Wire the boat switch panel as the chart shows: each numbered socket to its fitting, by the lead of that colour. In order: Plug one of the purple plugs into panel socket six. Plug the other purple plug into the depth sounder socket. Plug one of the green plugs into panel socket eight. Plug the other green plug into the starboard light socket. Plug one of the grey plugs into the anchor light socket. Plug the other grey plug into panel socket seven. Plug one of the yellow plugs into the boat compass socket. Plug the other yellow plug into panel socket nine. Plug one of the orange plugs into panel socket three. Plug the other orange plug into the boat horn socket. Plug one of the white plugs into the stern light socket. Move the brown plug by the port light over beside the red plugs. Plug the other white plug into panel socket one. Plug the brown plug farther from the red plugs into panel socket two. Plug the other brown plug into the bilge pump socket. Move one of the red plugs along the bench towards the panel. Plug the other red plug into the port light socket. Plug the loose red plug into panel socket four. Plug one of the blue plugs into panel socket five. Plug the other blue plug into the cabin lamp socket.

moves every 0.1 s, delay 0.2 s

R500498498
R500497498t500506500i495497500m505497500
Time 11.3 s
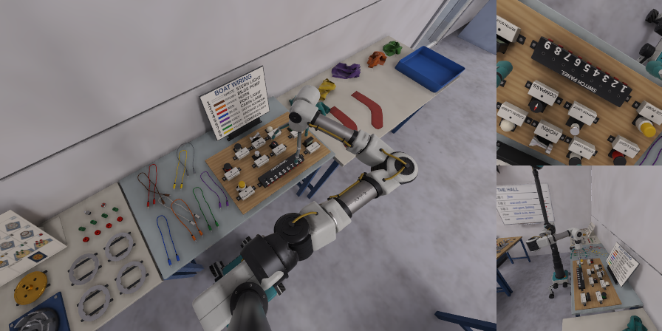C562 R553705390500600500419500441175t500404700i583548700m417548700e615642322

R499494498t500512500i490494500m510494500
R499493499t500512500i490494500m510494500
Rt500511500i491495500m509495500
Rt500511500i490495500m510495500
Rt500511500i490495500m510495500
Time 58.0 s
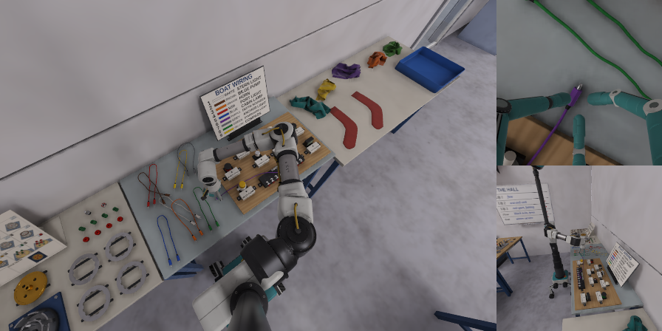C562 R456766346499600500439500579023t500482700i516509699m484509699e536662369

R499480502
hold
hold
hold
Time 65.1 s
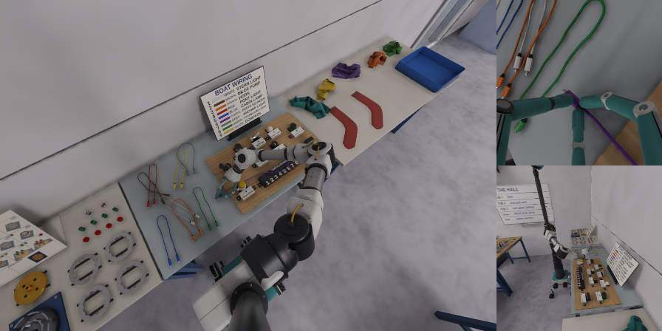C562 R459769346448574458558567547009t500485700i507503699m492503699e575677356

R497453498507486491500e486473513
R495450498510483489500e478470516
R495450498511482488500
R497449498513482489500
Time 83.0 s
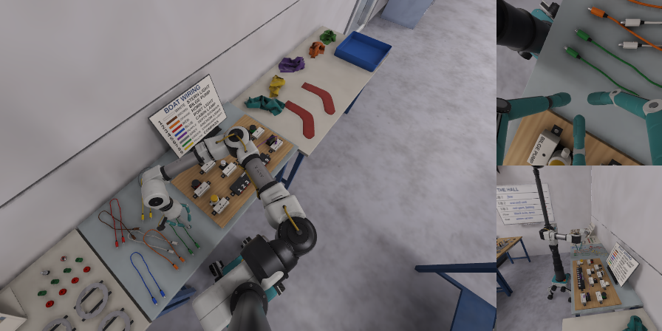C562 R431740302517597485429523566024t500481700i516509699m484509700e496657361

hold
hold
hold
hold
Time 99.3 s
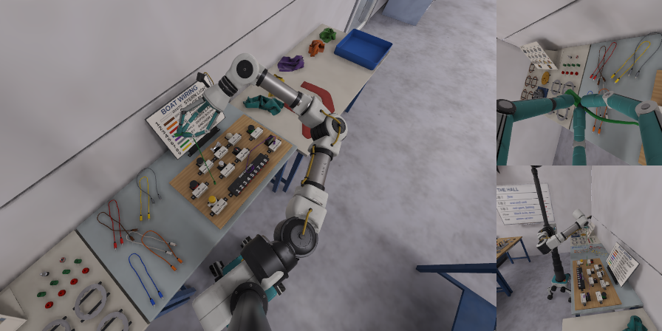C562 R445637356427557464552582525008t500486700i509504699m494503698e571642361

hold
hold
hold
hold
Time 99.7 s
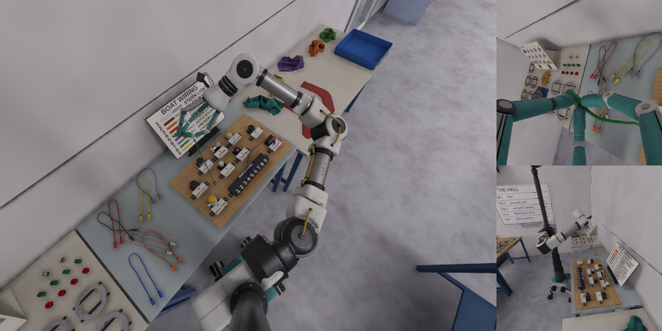C562 R445637356427557464552582525008t500486700i509504699m494503698e571642361

hold
hold
R506507502501502499500
R512516505501504498500
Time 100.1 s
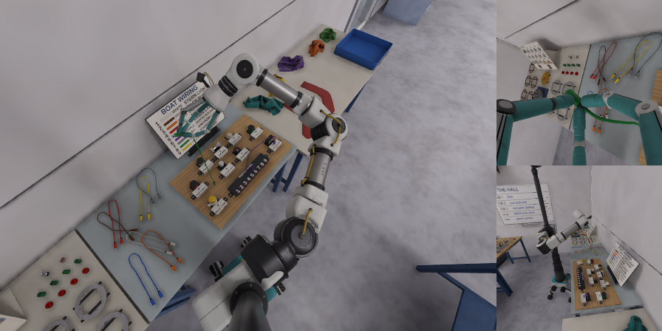C562 R445637356427557464552582525008t500486700i509504699m494503698e571642361

R518523507502510495500
R519524507503515493500
R518522506504518490500
R517522505504520489500
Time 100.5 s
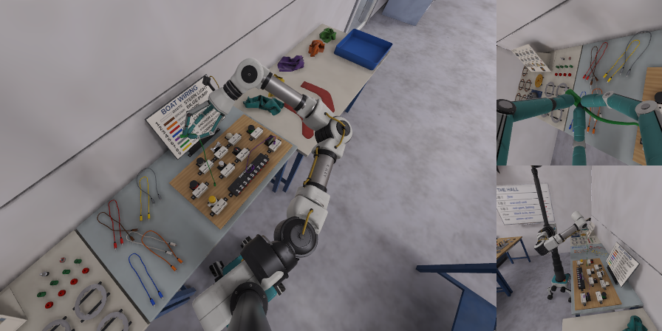C562 R449643359426560469556580523008t500486700i509504699m494503698e575643359

R516522506503520488500
R516523506502521488500
R516522506501520488500
R516523506501520488500
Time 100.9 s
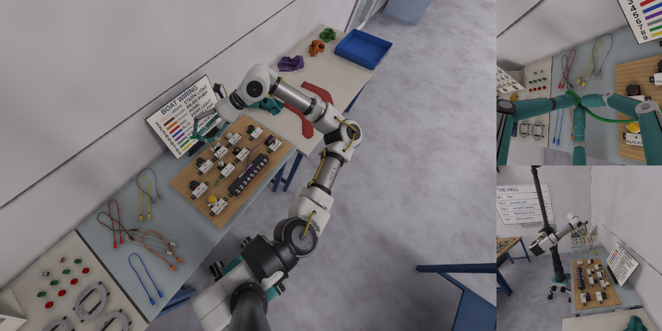C562 R455652363430570489569571511008t500486700i509504699m494503698e582642355

R516522507500520488500
R516522507500521488500
R515522508499521488500
R515522507498521488500e500494499
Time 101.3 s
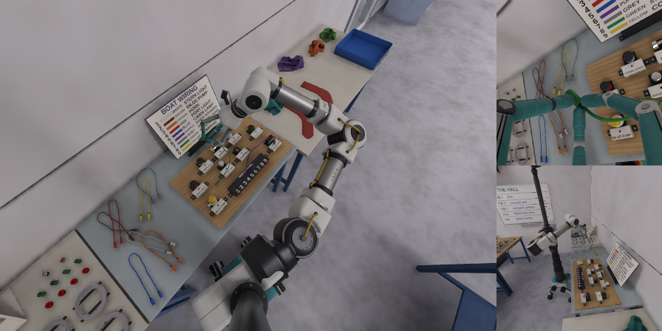C562 R461660367439579505579561493008t500486700i509504699m494503698e585641354

R514523507497520488500
R515522508496520488500
R515523508496520488500
R515523509495521489500
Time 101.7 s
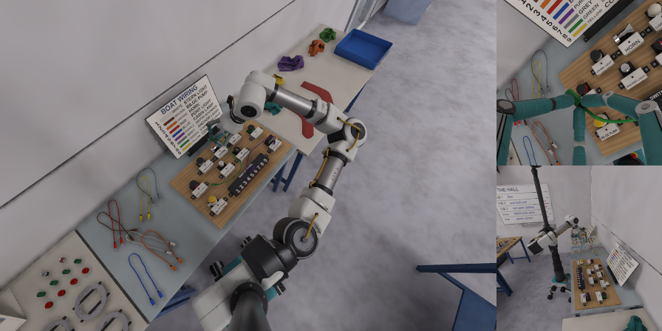C562 R468669371453587516582550472008t500486700i509504699m494503698e584638354

R515523509495521489500
R515523509494521490500
R515523509493520490500
R515523510493520491500
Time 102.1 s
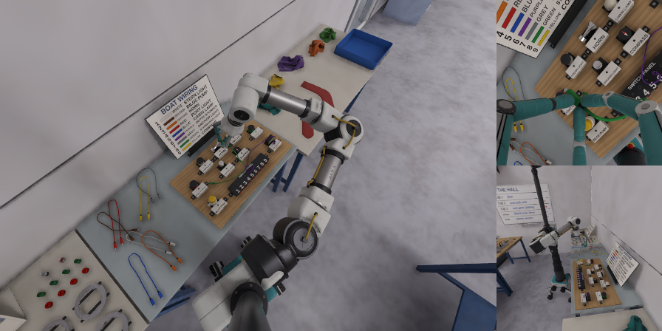C562 R473676374467592520579539453008t500486700i509504699m494503698e581637355

R515523511492520491500
R515524510492521491500
R515524510492521492500
R515524511491521492500
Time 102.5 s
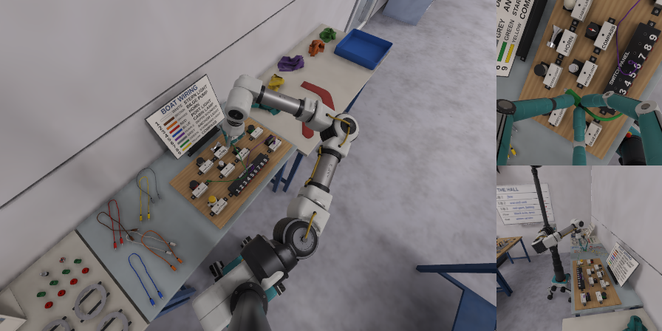C562 R480686379483597517567524430008t500486700i509504699m494503698e578638357

R516523511491520493500e500503501
R517523512490520494500e500505501
R517524511490520495500
R517524511490521495500
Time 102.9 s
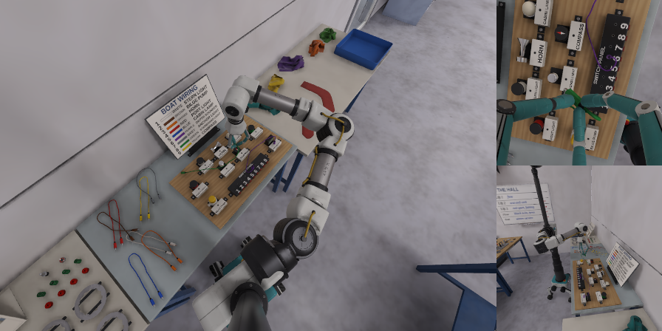C562 R486694382494599510552511415008t500486700i509504699m494503698e575639359

R517524512490521496500
R517524512489520497500
R518524512489520498500
R518524512489520498500
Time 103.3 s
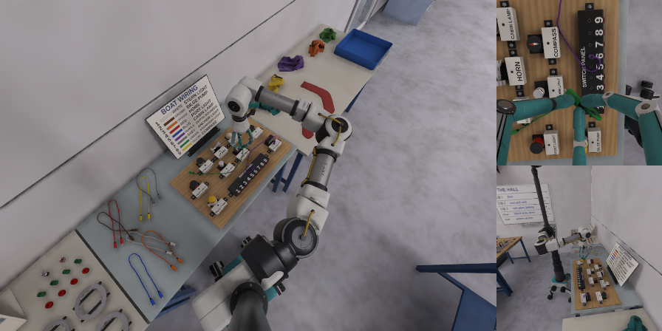C562 R492703385501600498530498405008t500486700i509504699m494503698e575642359

R518524513489521499500
R518524512489521499500
R519524512489520500500
R519524512489520501500
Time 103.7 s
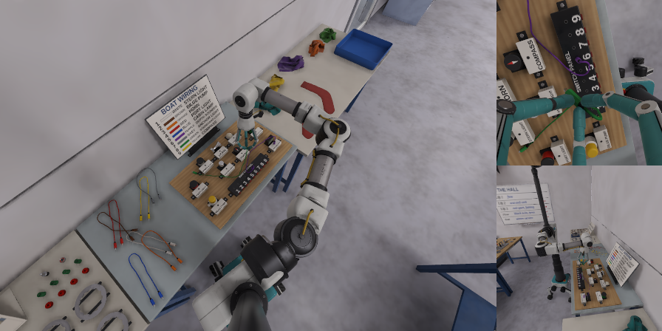C562 R498711389501599484506484401008t500486700i509504699m494503698e576646359

R520525512489520502500
R520525512489521503500
R520525511489520503500
R520525511490520504500
